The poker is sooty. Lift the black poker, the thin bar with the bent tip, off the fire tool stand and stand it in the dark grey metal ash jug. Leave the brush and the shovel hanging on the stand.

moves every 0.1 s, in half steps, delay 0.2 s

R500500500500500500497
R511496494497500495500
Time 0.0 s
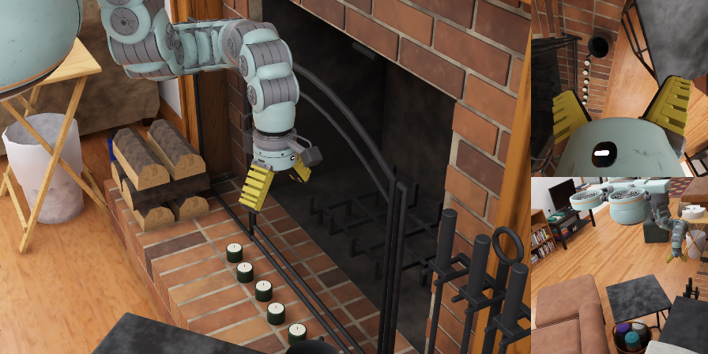C533 R501669499501600493436495423087e483619540

R527488486492500490492e501514496
R545478477485502483500e503522492
R558472470479502478493e503520494
R569466465478500474500e509504495
R573462464477500472492e513494498
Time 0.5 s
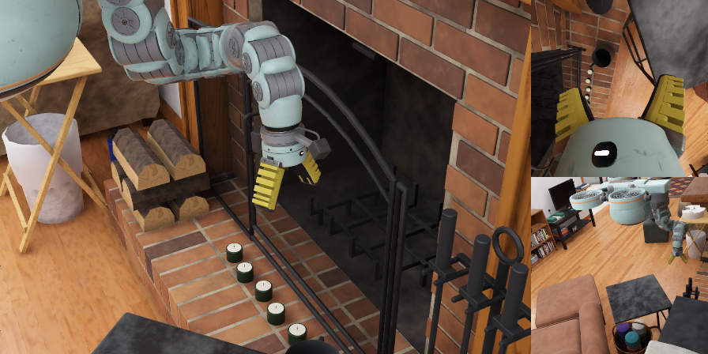C533 R508666496509599486435495424078e484621539

R576460463477502470500e513498496
R575460465477502468491e510510492
R575462465475500467500e510510492
R575464467475500467490
R577470467477500468500e506512491
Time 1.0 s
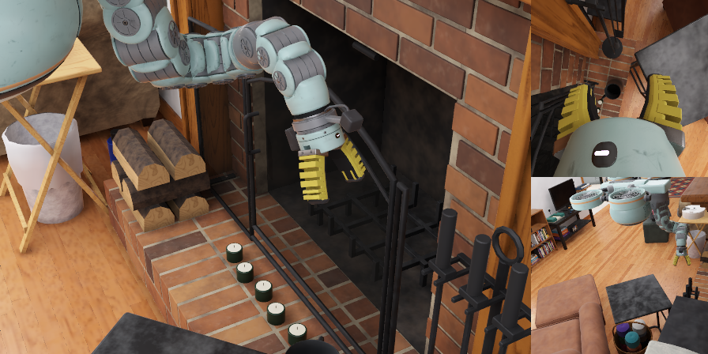C533 R527656486533588466433496425063e487622537

R577476469477500468493e507526481
R578494463481500472500e511530471
R579516457486500477500
R575536452
R567548453501500494500
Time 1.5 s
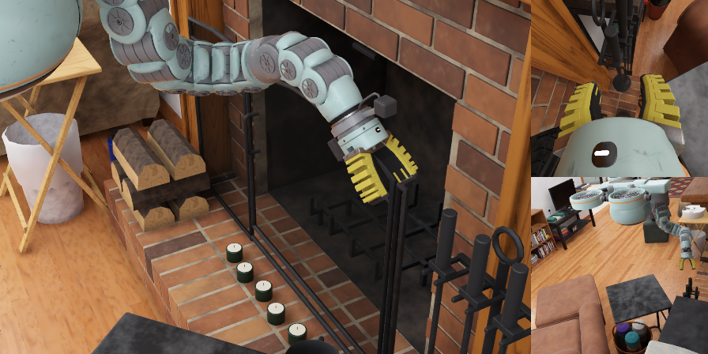C533 R547651477552570451432498426053e491627533

R554546457
R539536464502498498500
R522520479
R510508492
hold
